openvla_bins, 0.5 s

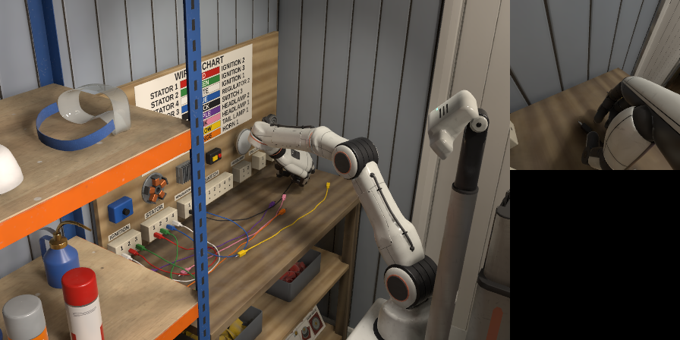R 138 27 2157, -8 58 81, 100 5 7, 8, tips 25 46 154, 25 88 157, 9 62 105, -14 57 94, -31 56 85. Base. Camera 1011, 1 -89 -45

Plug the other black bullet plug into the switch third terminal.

129 127 134 128 133 130 7 128 132 126 129 124 127 128 128 126 128 128 127 128 128 127 128 128 128
